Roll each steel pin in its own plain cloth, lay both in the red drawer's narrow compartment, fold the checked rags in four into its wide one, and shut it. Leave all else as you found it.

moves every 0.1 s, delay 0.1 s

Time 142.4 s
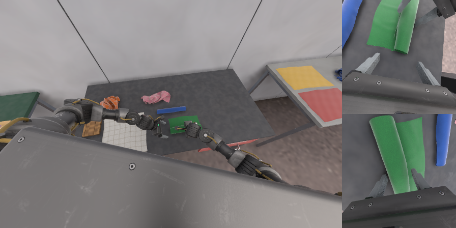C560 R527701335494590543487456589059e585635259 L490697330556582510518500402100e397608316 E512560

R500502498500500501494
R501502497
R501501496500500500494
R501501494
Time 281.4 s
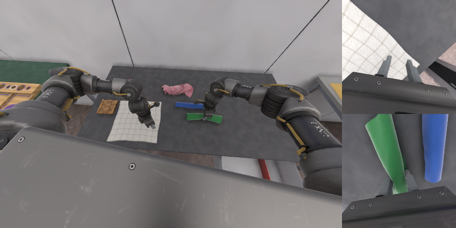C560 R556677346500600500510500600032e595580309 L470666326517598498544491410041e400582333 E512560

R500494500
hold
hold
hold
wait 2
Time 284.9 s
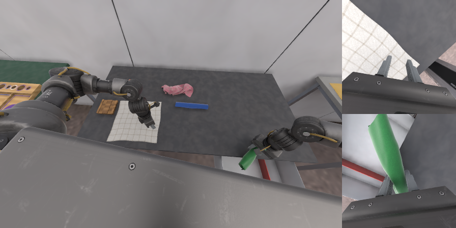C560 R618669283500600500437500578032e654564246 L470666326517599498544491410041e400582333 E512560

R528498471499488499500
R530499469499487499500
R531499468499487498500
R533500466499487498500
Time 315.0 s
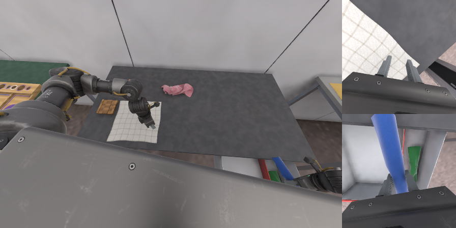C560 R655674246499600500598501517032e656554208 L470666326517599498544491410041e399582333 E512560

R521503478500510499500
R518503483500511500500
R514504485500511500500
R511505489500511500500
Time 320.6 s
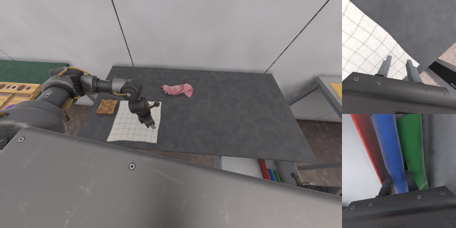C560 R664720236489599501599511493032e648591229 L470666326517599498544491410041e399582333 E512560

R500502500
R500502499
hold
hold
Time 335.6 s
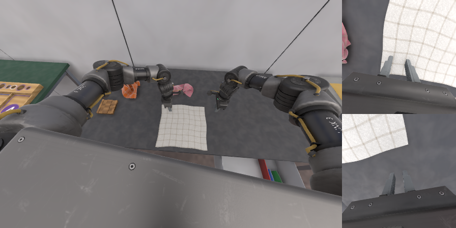C560 R574671359500600500510500599021e597572311 L495672364510600499493500400022e437580342 E512560

R474503510500497500500 L478500514500500510500
R480504509 L486500510500500507500
R482505508 L491502508
R484507506 L493505506
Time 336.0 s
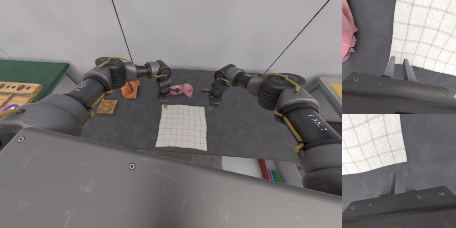C560 R565672363500600500508500600021e586574314 L489673368500600499493499400022e440578342 E512560

R485509506 L494508505
R486511505 L495510504
R488512505 L496511504
R490513504 L498511503
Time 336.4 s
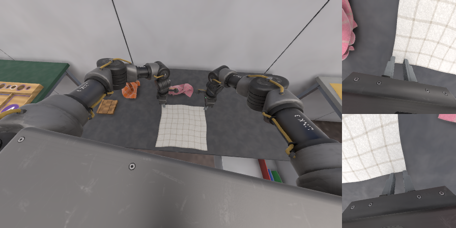C560 R560676365500600499508501600021e577577314 L487676370500600499493499400022e441580342 E512560

R492513504 L499511502
R495508502 L500508501
R498503501
hold
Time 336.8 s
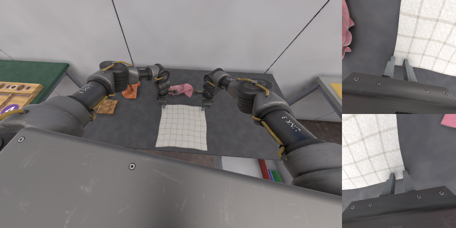C560 R557679366500600500508500600021e571580314 L486680371500600499493499400022e442582341 E512560

hold
hold
hold
R500501500 L498501497
R500502500 L497502495
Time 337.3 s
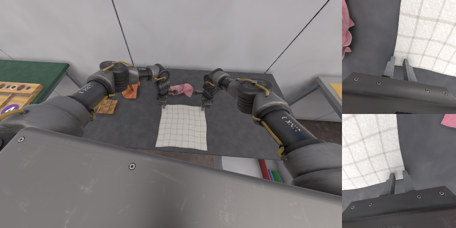C560 R557680366500600500508500600021e571580314 L486679371500600500493500400022e442582341 E512560

R500504499 L498504495
R500504500 L499504498
R500503500 L500503500
hold
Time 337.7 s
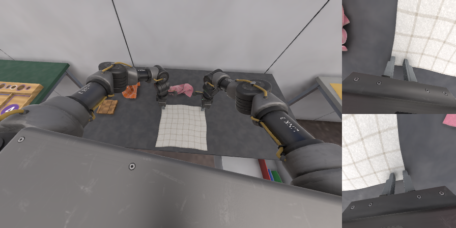C560 R557681366500600500508500600021e570581314 L486681370500600500493500400022e441583341 E512560

hold
R500502499500499500496 L500502499500500500495
R500502499500500500492 L500502499500500500490
R500502498 L500502498500500500490
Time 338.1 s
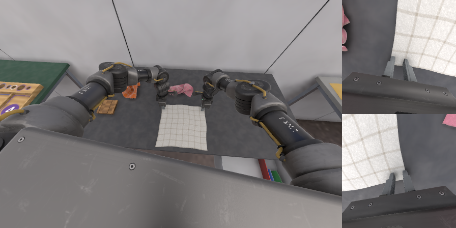C560 R557681366500600500507500600014e571581314 L486681370500600500493500400013e441583341 E512560

R500502498500500500497 L500502498500500500497
R500502498 L500502498
R500502498500500500497 L499502498500500500495
R500502497 L499502497
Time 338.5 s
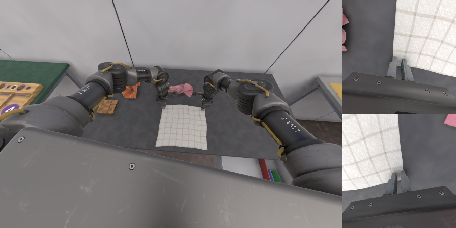C560 R557681365500600500507500600007e572581314 L486681369500600500493500400006e440583341 E512560

R500502497500500500497 L499502498500500500497
R500502497 L499502498
L500502498
R501502498 L500502497
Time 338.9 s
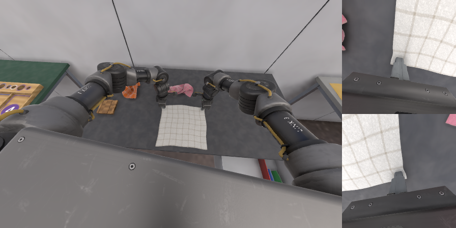C560 R557681364500600500507500600000e574581314 L485681368500600501493501400000e439583341 E512560

R500502497
hold
hold
hold
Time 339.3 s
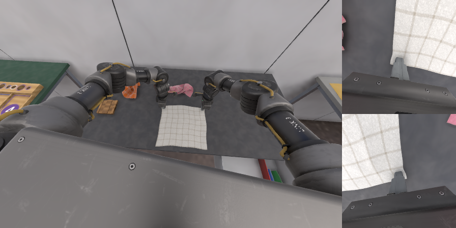C560 R557681364500600501507499600000e575581314 L486681368500600501493501400000e439583341 E512560

hold
R500498499 L499498499
R500496499499500500514 L499496499499500500514e499494502
R500495499 L500495499
R500497499500500500528 L501497499500500500528
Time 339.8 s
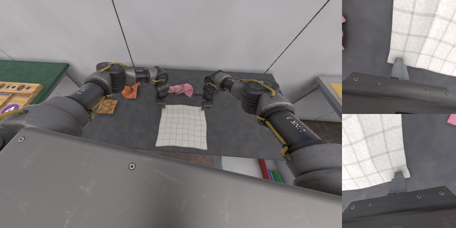C560 R557680363500600500507500600006e576580314 L485680367500600500493500400000e438582341 E512560

R500499497 L500499497
R500500496500500500514 L500500496500500500540
R499501495 L500500495500500500540
R499501495 L500501495500500500540
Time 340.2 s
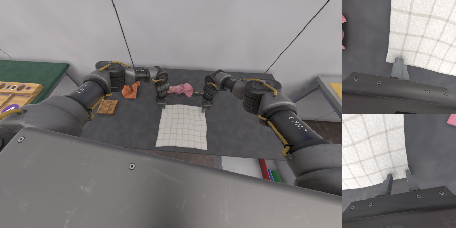C560 R557680362500600500507500600041e578580314 L485679366500600500493500400000e438582341 E512560

L500500497500500500537
hold
hold
hold
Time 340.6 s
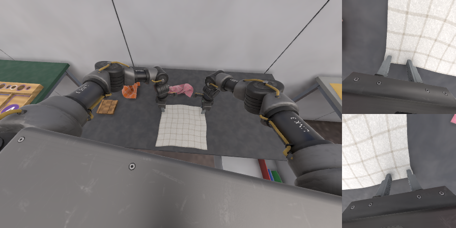C560 R557680361500600500507500600041e579580313 L485679365500600500493500400042e437582341 E512560

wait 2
L500502499
R500502499 L500504499
R500503499 L500505499
R500504500 L500504500
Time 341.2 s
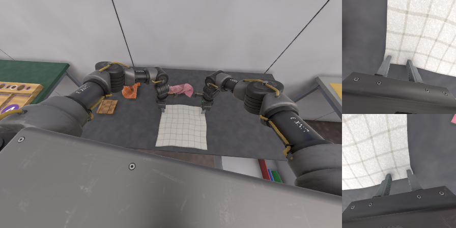C560 R557680361500600500507500600041e578580313 L485681365500600500493500400042e438583341 E512560

R500503500 L500503500
hold
hold
hold
R500501500500500500495 L500502499500500500494
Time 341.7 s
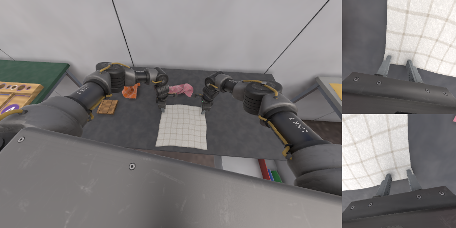C560 R557681361500600500507500600041e578581314 L485681365500600500493500400042e438583341 E512560

R500501499500500500490 L500502498500500500490
R500501498
R500501497500500500496 L500502498500500500495
R500502497 L500502497
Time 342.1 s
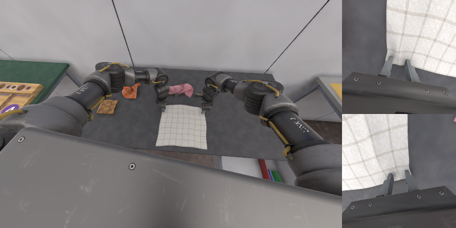C560 R557681361500600500507500600028e579581313 L486681365500600500493500400027e437583341 E512560

R500502497500500500495 L499502496500500500495
R500501497
R500501497500500500495 L499503497499500500496
R500502497 L499502497
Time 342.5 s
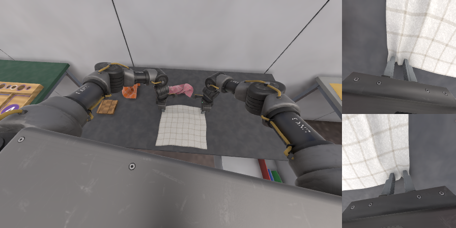C560 R556681360500600500507500600018e581581313 L485681364500600500493500400019e437583341 E512560

R501502497500500500495 L499502496500500501494
R500501496
R500501497499500500496 L499503497500500500497
R500502497 L499502496
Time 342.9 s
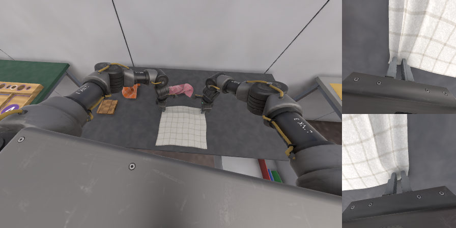C560 R556681359500600500507500600008e582581313 L485681363500600500493500400010e436583341 E512560

R501502497500500500497 L499502496499500500496
R501501496500500500500 L499503496
L500502496500500501495
R501502497 L500502496
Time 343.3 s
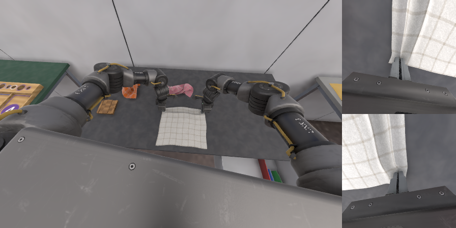C560 R556681358500600500507500600003e583581312 L485681362500600500494500400002e436584341 E512560

R500501497 L499503497
hold
L499502498
hold
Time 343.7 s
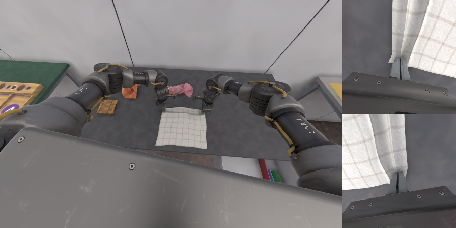C560 R556681357500600500507500600003e584581312 L485681361500600501494501400002e435584341 E512560

hold
hold
R500484493501500500500 L499484492500500500500
R499467485e530477499 L498467484501500500500
R499457478503500500500 L498456479503500499500e482471509
